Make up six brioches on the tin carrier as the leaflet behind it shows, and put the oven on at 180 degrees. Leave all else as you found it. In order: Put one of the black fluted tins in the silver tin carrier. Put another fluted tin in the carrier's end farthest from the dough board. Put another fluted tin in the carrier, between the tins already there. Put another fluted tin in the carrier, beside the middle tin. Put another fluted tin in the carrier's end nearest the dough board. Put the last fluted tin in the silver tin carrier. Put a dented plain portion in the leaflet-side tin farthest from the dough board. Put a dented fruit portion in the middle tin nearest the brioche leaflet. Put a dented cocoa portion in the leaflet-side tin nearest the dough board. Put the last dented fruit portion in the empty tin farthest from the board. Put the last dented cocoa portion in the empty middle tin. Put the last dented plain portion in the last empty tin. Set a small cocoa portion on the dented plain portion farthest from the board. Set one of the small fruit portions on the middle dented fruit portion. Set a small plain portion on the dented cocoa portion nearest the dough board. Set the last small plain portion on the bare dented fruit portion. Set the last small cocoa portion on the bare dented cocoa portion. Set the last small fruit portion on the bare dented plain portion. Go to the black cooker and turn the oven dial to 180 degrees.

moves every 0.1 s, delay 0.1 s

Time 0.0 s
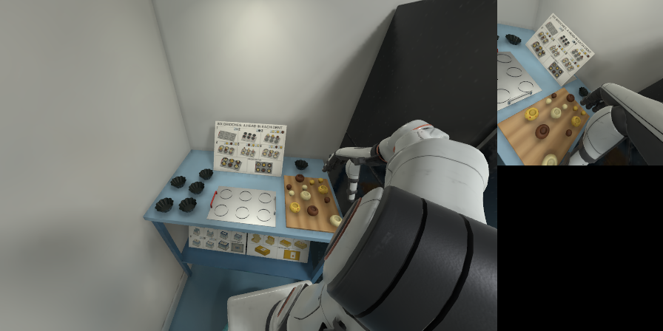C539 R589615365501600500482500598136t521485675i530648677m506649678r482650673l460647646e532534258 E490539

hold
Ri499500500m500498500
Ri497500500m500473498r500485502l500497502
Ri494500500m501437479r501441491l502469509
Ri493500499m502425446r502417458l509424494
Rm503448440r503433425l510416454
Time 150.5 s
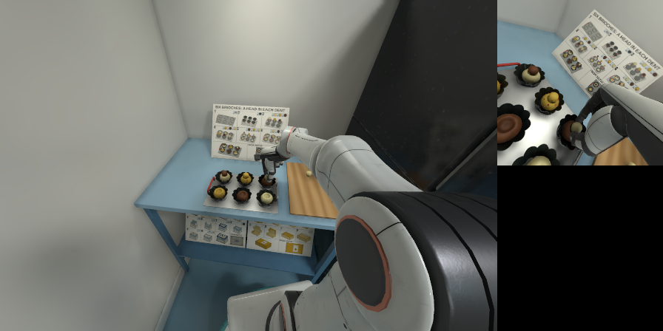C539 R523629389500600500477500597010t522543676i522587678m509563594r486559584l469558576e535534260 E490539

Rt500498500i499502500
Rt500498500i499503500
Rt500494500i499507500m500500502r500499502l500500501
Ri500507500m500500503r500499503l501498503
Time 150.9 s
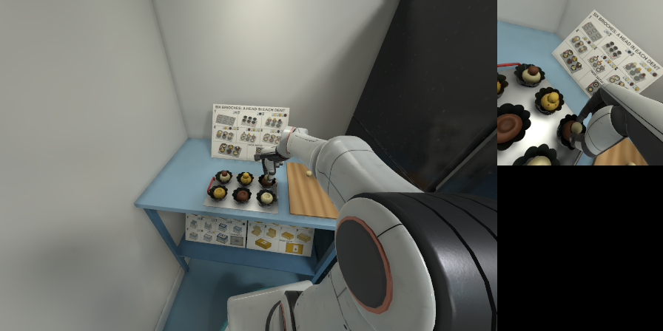C539 R523629389500600500477500597014t521541676i522589678m510563594r486559584l469558576e535534260 E490539

Rt500497500r499501505l501498504
Rm499500503r499501505l501498504
Rt500501500m499500503r500500503l500499503
Rm500500503r500500503l500500503
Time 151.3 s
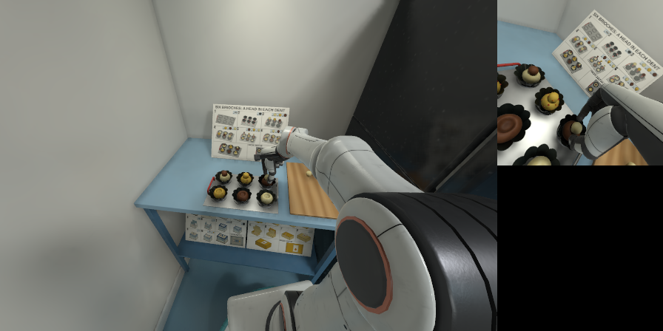C539 R523629389500600500477500597021t521537676i522596679m509563599r486559590l470555582e535534260 E490539

Rm500500503r500499502
Rm500500503r500499502l501500502
Rm500500503
R500498500m500500503r500499502
R500491500
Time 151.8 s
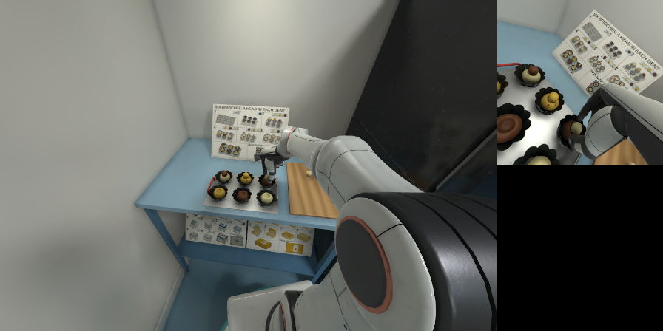C539 R523629389500600500477500597020t521538676i522596679m509562603r486558593l470555584e535534260 E490539

R501482500t500497500i500502499m500499502
R507472501
R514467503
R528476507
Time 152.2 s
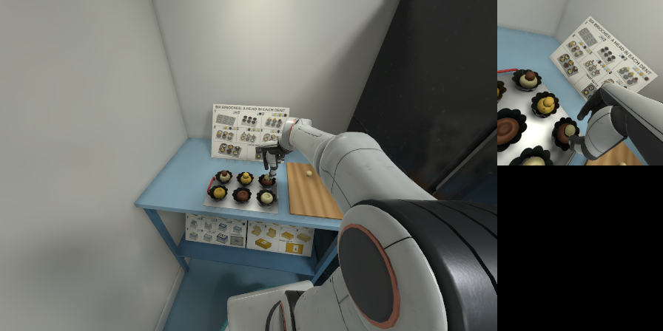C539 R526618390500600501477499597024t521535676i522598678m509562605r486557594l470555585e535534258 E490539

R541490510
R547500512
R548502512
R548503512
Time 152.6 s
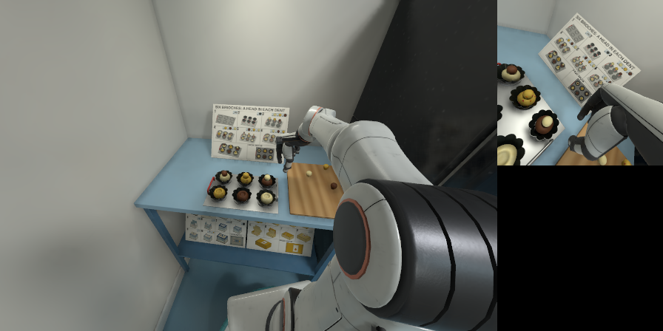C539 R542616394499600500477500597024t521535676i522598678m509562605r486557594l470555585e535534263 E490539

R548503512500500499500
R546503511
R545502511
R538502509
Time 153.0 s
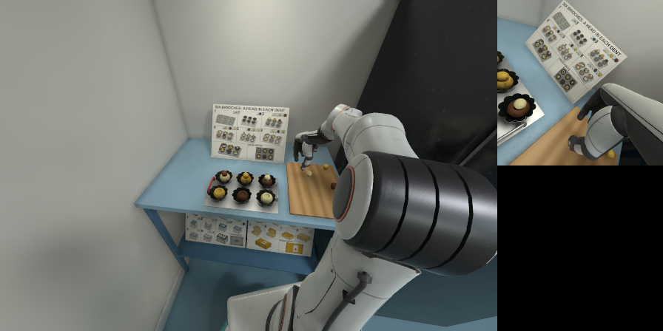C539 R565617400500600500477500597024t521535676i522598678m509562605r486557594l470555585e541535276 E490539

R531502507
R521501504
R515500503
hold
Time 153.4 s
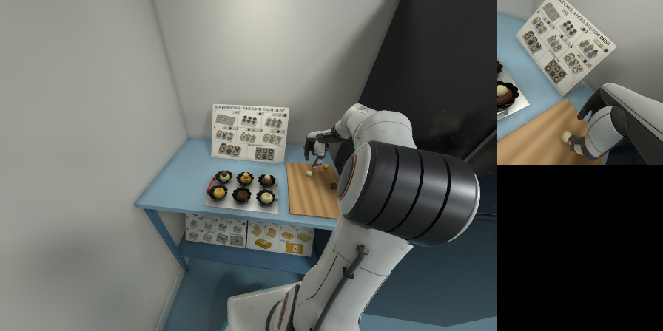C539 R576618403500600500477500597024t521535676i522598678m509562605r486557594l470555585e544536281 E490539

R501499500
hold
hold
R500506498
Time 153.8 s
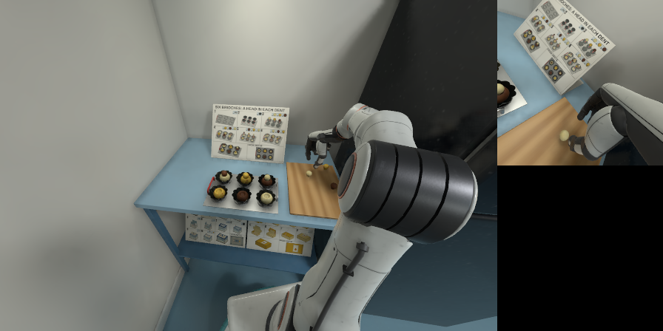C539 R576618403500600500477500597024t521535676i522598678m509562605r486557594l470555585e544536281 E490539

R500513497
R500519496
R500522496
R500523497501500500500
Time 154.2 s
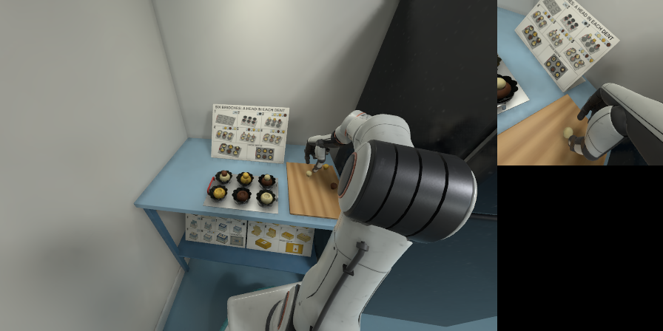C539 R576625402500600500477501597024t521535676i522598678m509562605r486557594l470555585e545537282 E490539

R500521498
R500516499
R500511499t500503500i499499500
Rt500508500i499494500
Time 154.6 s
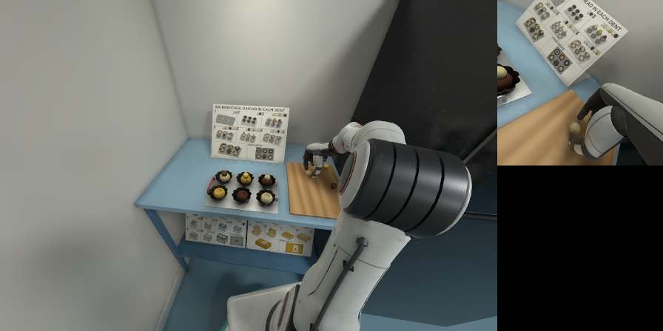C539 R576634402500600500477500597023t521535676i522598678m509562605r486557594l470555585e546537283 E490539

Rt500512500i500490500
Rt500511500i501489500
Rt500499500i500499500
Rt500502499i500497499m500500497r500500497l500501498
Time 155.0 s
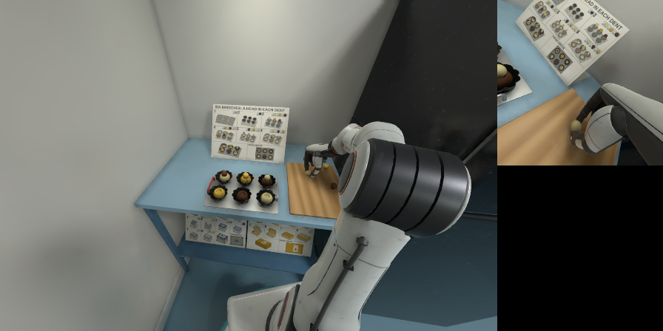C539 R577634402500600500477500597010t521544677i522590678m509561605r486557594l470555585e546537283 E490539

Rm500499495r500500496l501500496
R500498499t500505499i500496499m500500495r500500496l501501496
R500490499m500500495r500500496l501501496
R499480499m500500496r500500496l500501497
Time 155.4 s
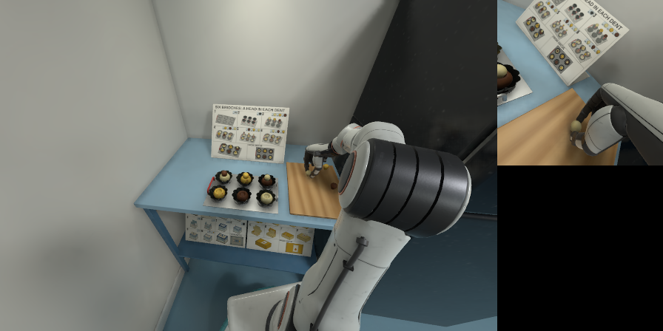C539 R576633402500600500477500597009t521545676i522589678m509561600r486557590l470556581e546537283 E490539

R498467499t501504499m500500496r500501496l500501497
R493459498m500501497
R478466494499499501500m499501497r500501498l500501498
R463477489
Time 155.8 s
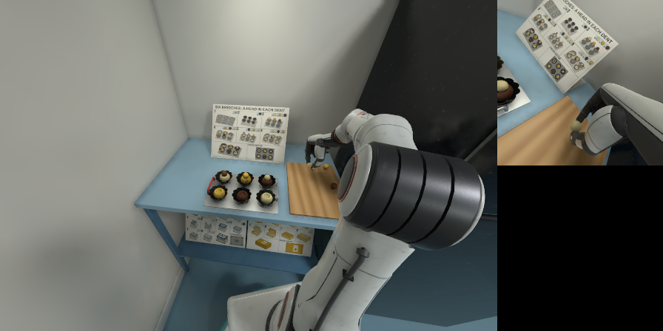C539 R574619401500600501477499597009t521545676i522589678m510562595r486558585l470557577e543536280 E490539

R454491486499500500500
R451498485r499501499
R449501485
R450500485
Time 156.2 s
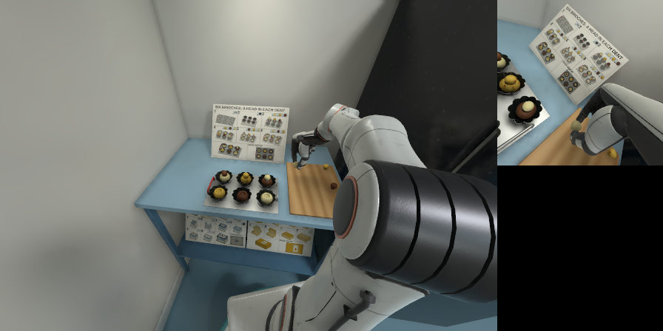C539 R551616394500600500477500597009t521546676i522589678m509563594r486559584l469558576e536534266 E490539

R451500485
R451501485t500502500
R450501485
R451501485
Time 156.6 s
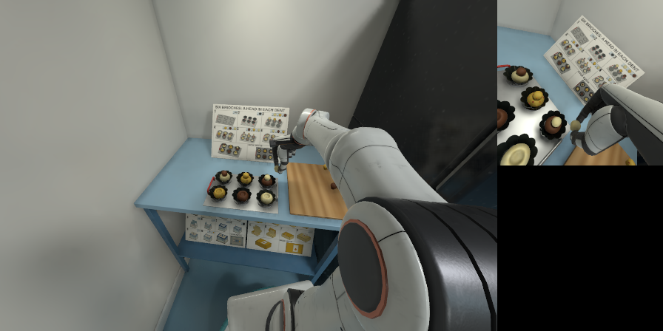C539 R529616388500600500477500597008t521546676i522588677m509562594r486559584l469558576e535534256 E490539

R451501485t500503499i501497499
R451501485
R451501485
R451501485i500497500
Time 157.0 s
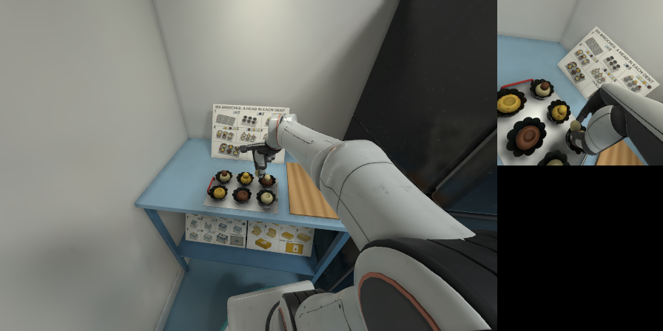C539 R507617381500600500477500597008t521546676i523588677m509562594r486559584l469558576e537534250 E490539

R450501485
R450501485499499501500
R452501485
R453501486
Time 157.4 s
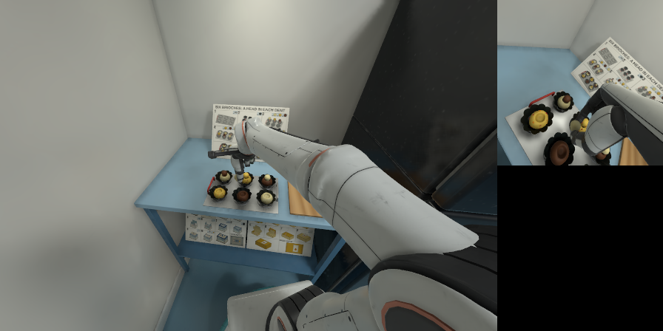C539 R485618375500600500476500597008t521546676i522588678m509562594r486559584l469558576e540534252 E490539

R459501488500500501500
R466501489
R476500492
R485500495
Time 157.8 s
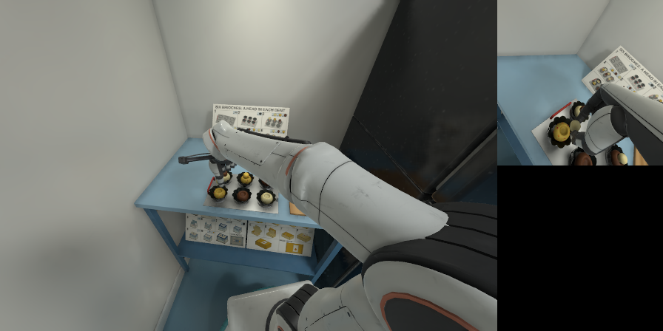C539 R470618370500600500476500597008t521546676i522588678m509562594r486559584l469558576e540534256 E490539

R493500498
hold
hold
R501499499
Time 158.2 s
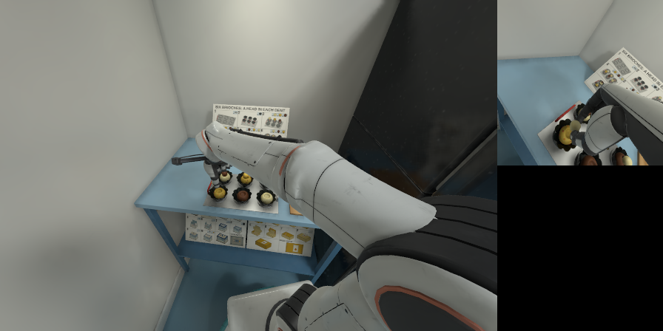C539 R468618369500600500476500597008t521546676i522588678m509562594r486559584l469558576e539534256 E490539

R501500499
R505506501
R509513503
R508518503
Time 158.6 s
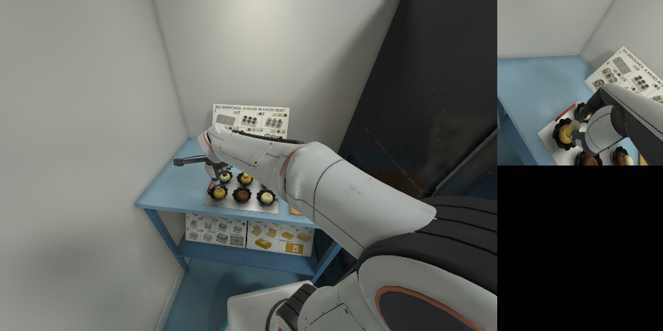C539 R469621370500600500476500597008t521546676i522588678m509562594r486559584l469558576e539534256 E490539

R504520501
R502517500
R501512499
R501505500t500501500i500499500
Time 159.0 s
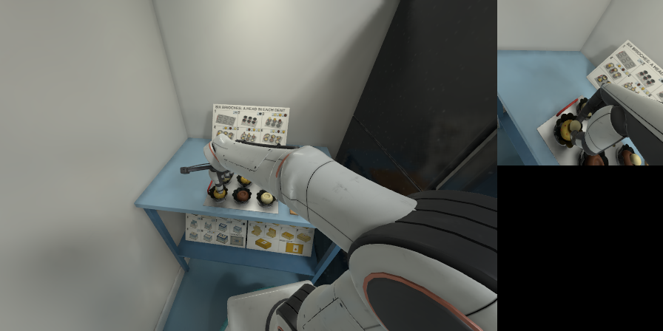C539 R470629370499600500476500597008t521546676i522588678m509562594r486559584l469558576e538534258 E490539

Rt500499500i500501500
Rt500498500i500501500
Rt500498500i500502500
Rt500497500i500503500
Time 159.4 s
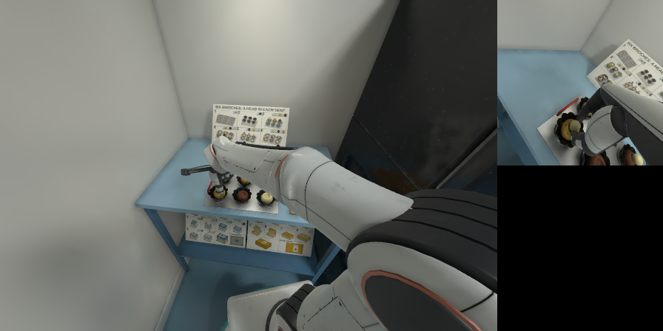C539 R470629370499600500476500597010t521544676i522589678m509562594r486559584l469558576e538534258 E490539

Rt500495500i499505500m500500502r500499502l500499501
Rt500495500i499505500m500500503r500498504l500499502
Rt500496500m500500503r500499507l500500504
Rm500500503r500499506l500500504
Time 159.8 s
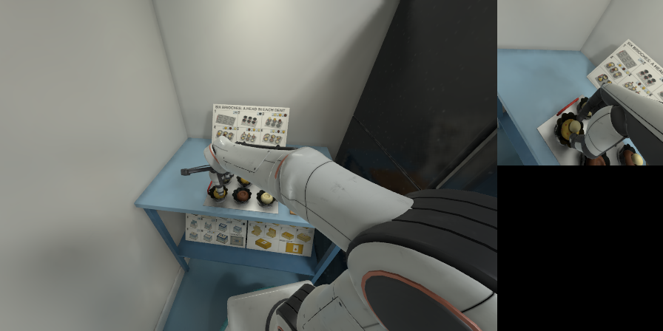C539 R470629370499600500476500597019t521539676i522595678m509562597r486557588l469557578e538534258 E490539

Rm500500503r500500503l500500504
Rm500500503r500500503l501500502
Rm500500503l501500502
Rm500500503
Rm500500503l501499501
Rm500500503l501499501
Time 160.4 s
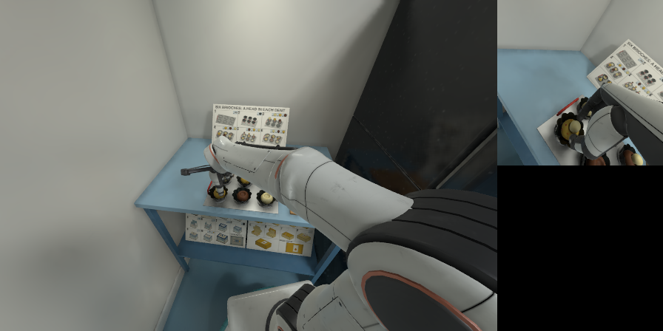C539 R470629370499600500476500597020t521538676i522596678m509562602r486557594l470556583e538534258 E490539

Rm500500503
Rm500500503l500499501
hold
R502499499
hold
R501499500
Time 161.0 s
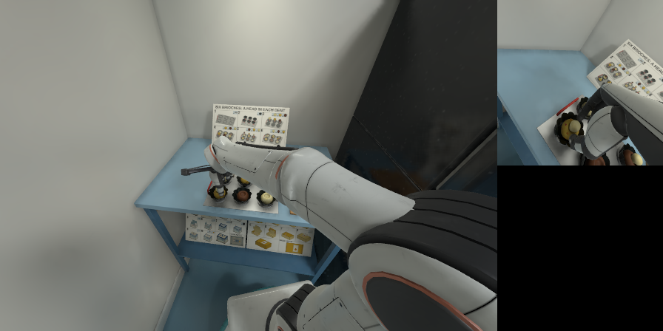C539 R470629370499600500476500597019t521538676i522596678m509561606r486557594l469555584e538534258 E490539

hold
R500495500t500499501i499500500
R501486500500500499500
R505476500500501499500t501497500i500502500
R513467501
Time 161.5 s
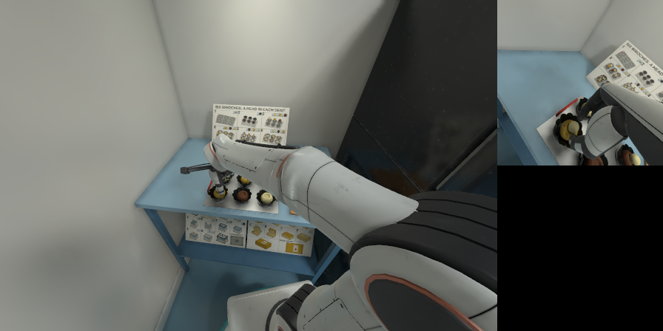C539 R471625370500600500476500597021t521537677i521596678m509561606r486557594l469555584e539534256 E490539

R527470502500502500500t500498500
R541484503500503500500
R551496504500504500500
R552500505500505500500
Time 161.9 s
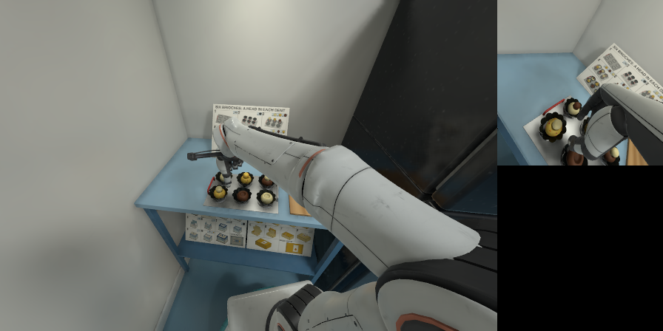C539 R482615371500600500479500598024t521534677i522598678m509562606r486557594l469555584e541535250 E490539

R553501505499505499500
R553501505500504499500
R552502504500504499500
R553501504500505499500
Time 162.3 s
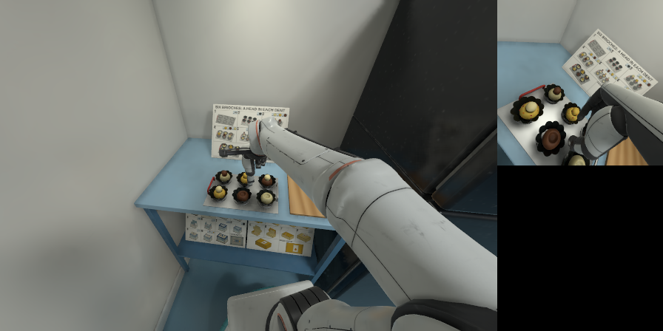C539 R507616374499600500486500599024t521534677i522598678m509562606r486557594l469555584e539536242 E490539

R552501504500505499500
R553501504500505498500
R552502504500505498500
R552502505500504499500
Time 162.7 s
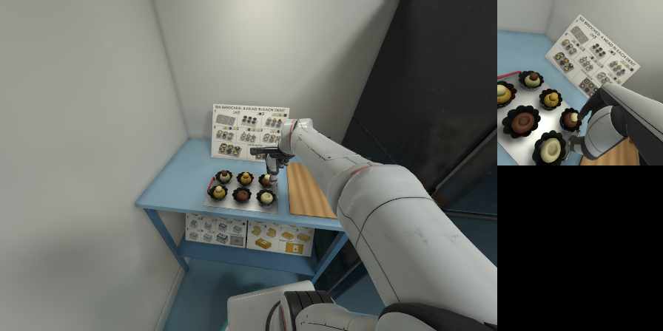C539 R530616376499600500493500600024t521534677i522598678m509562606r486557594l469555584e534536242 E490539

R552502505500504499500
R552501505500505498500
R553501504500505498500
R553502504500505499500
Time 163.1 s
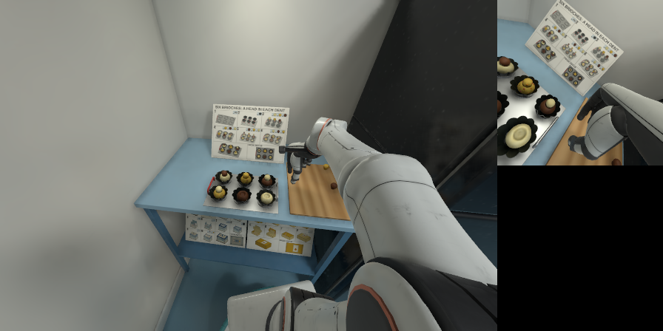C539 R550617378499600500499500600024t521534677i522598678m509562606r486557594l469555584e531535247 E490539

R552501504500505499500
R552501504500504498500
R552502505500504498500
R550502505500505499500
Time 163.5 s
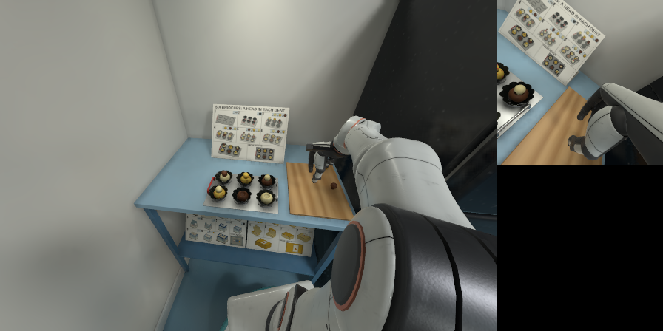C539 R576617380500600500506500600024t521534677i522598678m509562606r486557594l469555584e533534259 E490539

R547501504500504499500
R540501503500503499500
R531501502500503499500
R521500502
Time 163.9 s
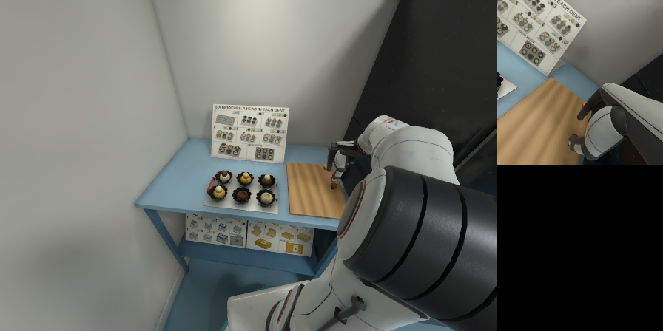C539 R595618382499600499511501599024t521534677i522598678m509562606r486557594l469555584e539534267 E490539

R511500501501502498500
R504500500
R500499499500500499500
hold
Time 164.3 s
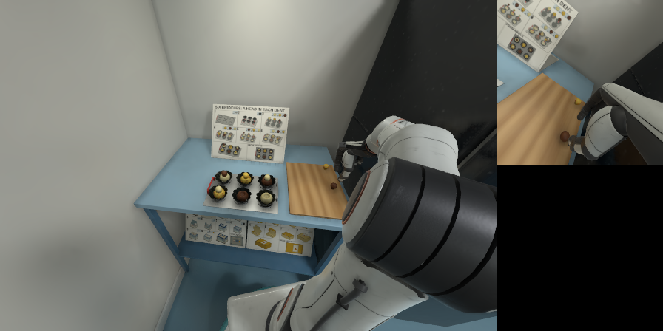C539 R599618383500600500513500599024t521534677i522598678m509562606r486557594l469555584e540534268 E490539

hold
R499506498
R499513497
R500520496
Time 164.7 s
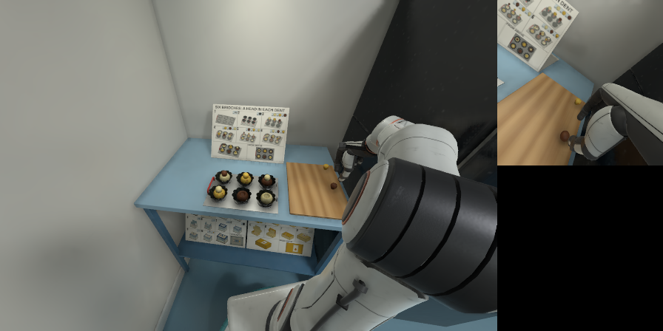C539 R599619382501600500513500599024t521534677i522598678m509562606r486557594l469555584e540534268 E490539

R500523496
R500523496
R500520497
R500516499
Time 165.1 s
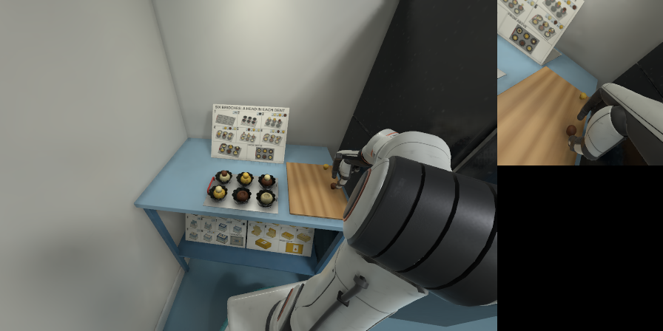C539 R599630381500600500513500599024t521534677i522598678m509562606r486557594l469555584e541534270 E490539

R499511499t500504500i499497500
R500505500t500509500i500491500
R500500500t500513500i500488500
Rt500501500i500498500
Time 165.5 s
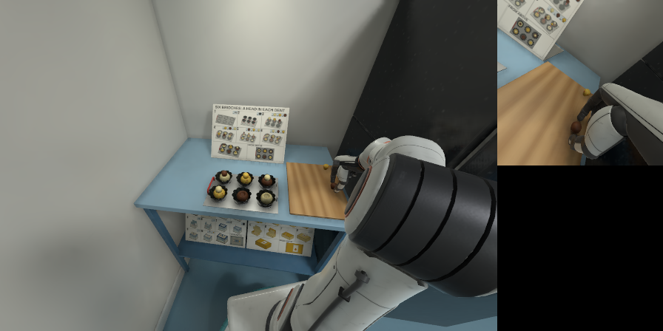C539 R599634381500600500513500599015t521541677i522592678m509562606r486557594l469555584e542534271 E490539

R499499499t501504499i501495499m500500497r500500498l501501498
Ri501495498m500499495r500500496l501501496
Rt500506499i500494499m500499495r500500496
Rm500500495r500500496l501501496
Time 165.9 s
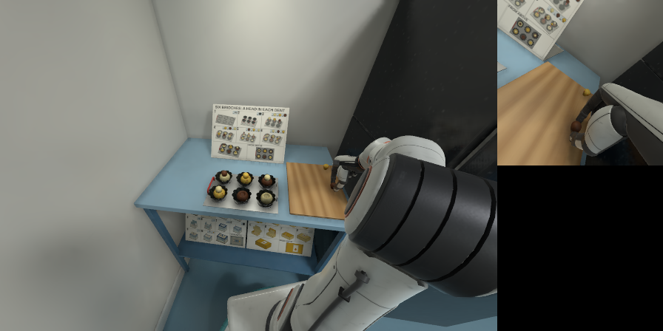C539 R599634381501600500513500599010t522543677i522588678m509562603r486557592l470556582e541534270 E490539

Rm500500495r500500496l501501497
Rm500500496r500501496l500501497
R499499499m500501497r500501497l500501498
hold
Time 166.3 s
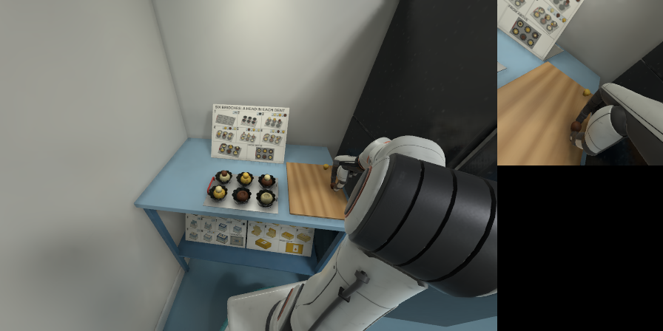C539 R599634381501600500513500599009t521544677i522587678m509561596r486558586l470557577e541534270 E490539

Rm500501498r500502498
R499500500t501506499i501495499
hold
R500495500
R500485499
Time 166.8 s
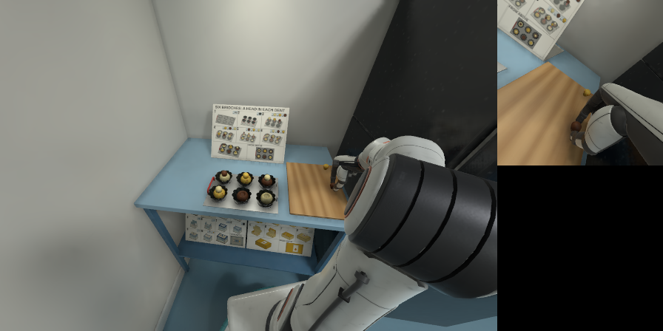C539 R599633381501600500513500599008t521545677i522587678m510563594r486559584l469558576e541534270 E490539

R498472499500500501500
R496459500
R484460501
R466473501500501500500
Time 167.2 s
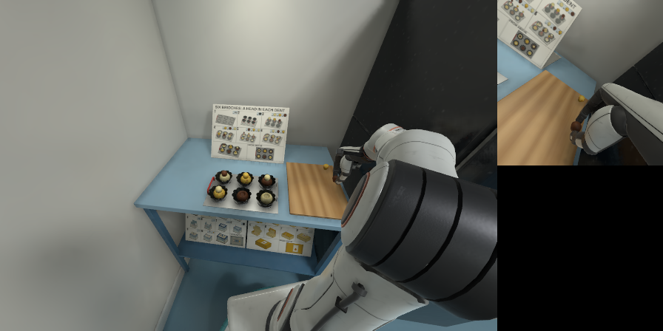C539 R596619381500600500513500599008t521546677i522587678m510563594r486559584l469558576e537534266 E490539

R452487501
R447495500500501500500
R445500500499502501500
R446501500
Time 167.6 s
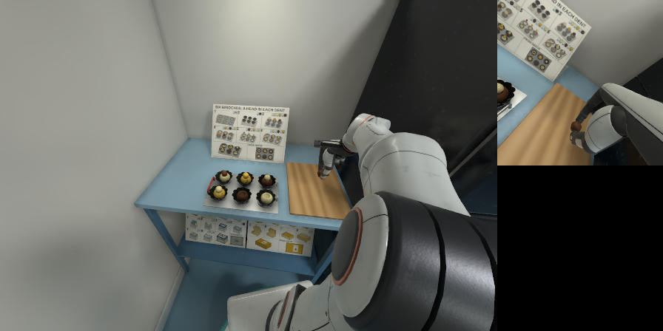C539 R577616381500600500515500599008t521546677i522587678m510563594r486559584l469558576e533534257 E490539

R446501500500501501500
R446501499500501500500
R447502496500501501500
R447501494500501501500
